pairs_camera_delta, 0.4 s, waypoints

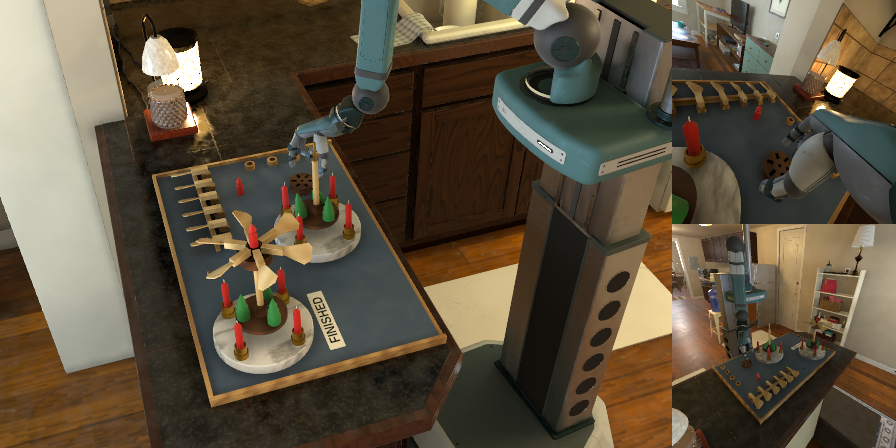R -67 -123 1713, -20 88 43, -77 -41 48, 39, tips 15 9 125, 15 84 126, 6 44 73. Base. Camera 2008, -1 -76 -65

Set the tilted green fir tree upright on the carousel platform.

position x=+8 y=-8 z=-53 rotation rx=+0.7 ry=-3.3 rz=-4.0 grip=-7 thumb thumb_x=+0 thumb_y=+5 thumb_z=+0 index index_x=+0 index_y=-6 index_z=+0 middle middle_x=+0 middle_y=+0 middle_z=+1 | base forward=+0 left=+0 turn_left=+0.0
